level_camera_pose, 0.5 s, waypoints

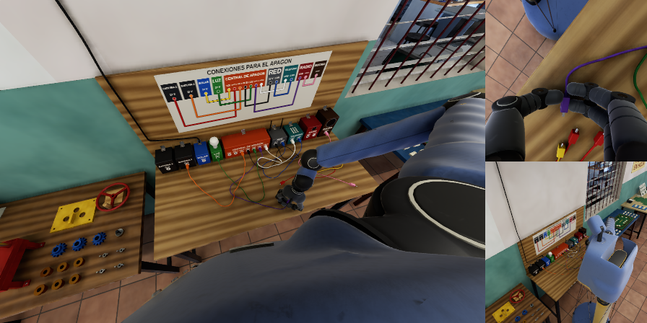R 241 864 329, -5 100 -1, -81 -3 59, 5, tips 0 -16 158, 15 10 159, -15 13 159. Base. Head -20 54. Camera 878, 0 81 58, 100 0 0
R560716332495600499419497559005t500500500i500500500m500500500 B500500500 E500500

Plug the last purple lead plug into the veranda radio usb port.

R561711335459591497431471566000t500510495i500491496m500491497 B500500501
